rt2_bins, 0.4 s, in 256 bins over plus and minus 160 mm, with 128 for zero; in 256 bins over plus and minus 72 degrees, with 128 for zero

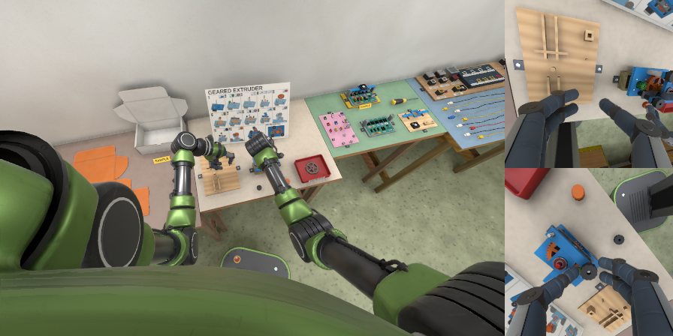R 548 68 118, -4 0 -100, -98 21 4, 27, tips 0 -23 145, 12 22 146, -12 22 146. L 492 232 137, 11 -22 -97, 43 -87 24, 29, tips 0 24 145, 12 -23 146, -12 -23 146. Base. Head 13 63. Camera 95 16 962, 44 10 -89, 22 -98 0

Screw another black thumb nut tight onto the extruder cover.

0 128 128 127 128 128 172 216 128 131 128 128 125 128 128 125 128 128 128 128 128 128 128 197 128 128 128 128 128 128 128 128 128 128 128 128 128 128
